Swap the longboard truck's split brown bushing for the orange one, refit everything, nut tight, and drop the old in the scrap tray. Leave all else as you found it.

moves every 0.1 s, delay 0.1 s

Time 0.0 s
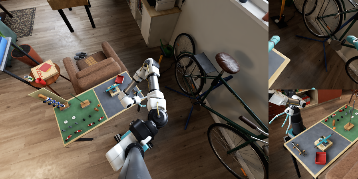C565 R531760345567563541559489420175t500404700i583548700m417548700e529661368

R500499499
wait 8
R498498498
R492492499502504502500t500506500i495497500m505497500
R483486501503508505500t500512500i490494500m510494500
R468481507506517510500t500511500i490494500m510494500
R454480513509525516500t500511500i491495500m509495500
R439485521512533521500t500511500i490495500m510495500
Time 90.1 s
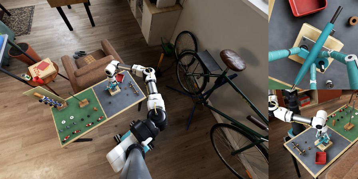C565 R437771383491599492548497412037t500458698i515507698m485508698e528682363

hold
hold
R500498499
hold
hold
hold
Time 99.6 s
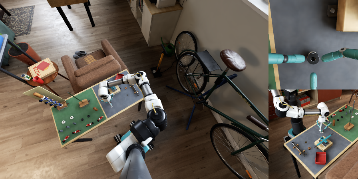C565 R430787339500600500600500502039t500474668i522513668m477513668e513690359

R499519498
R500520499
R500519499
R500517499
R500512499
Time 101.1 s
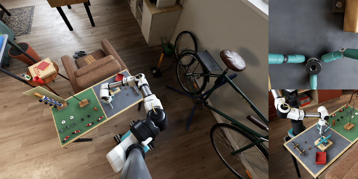C565 R430797339500600500600500502039t500474668i522513668m477513668e512694357

Rt500505500i495497500m505497500
Rt500505500i496497500m505498500
Rt500505500i496497500m505498500
Rt500505500i496497500m505497500
Rt500501499i499499499m501499499
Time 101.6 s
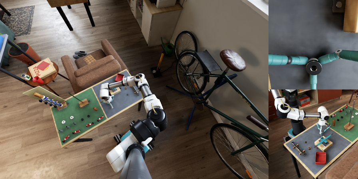C565 R430797339500600500600500502023t500483668i515509668m484509668e512694357

Rt500503497i496498497m504497497
Rt500506496i493496495m506496495
Ri492496496m507496496
hold
hold
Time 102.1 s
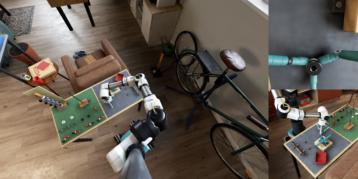C565 R430797339500600500600500502020t500484667i514508667m486509667e512694357

R500494499
R500486499
R500472500e503483508
R499458499e504478510
R500447501500495500500
R502441505500488500500
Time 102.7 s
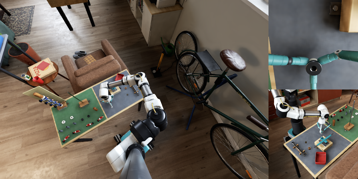C565 R430791339500600500600500502020t500484667i514508667m486509667e513691358

R504447511500476500500
R505460517500463499500
R506474522500454499500
R506484524500448499500
R507490526500447500500
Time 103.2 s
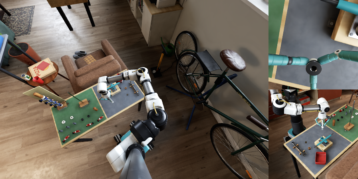C565 R431773344500600500594500535020t500484667i514508667m486509667e516680363

R508492526500446500500
R507492526500446500500
R507492526500445500500
R507492526500445500500
R507493526501445500500
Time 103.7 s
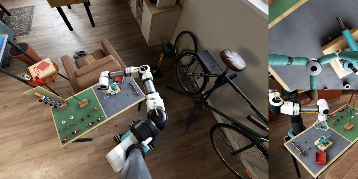C565 R434769355500600499546500589020t500484667i514508667m486509667e520676364

R507493526501446500500
R507493526501446500500
R508494529500450500500
R510497535500456500500
R510499537500468500500
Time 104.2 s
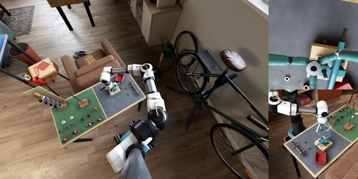C565 R437767366500600500475500597020t500484667i514508667m486509667e523673365

R509501533500480500500
R506501523
R503501512
R501500504501499500500
hold
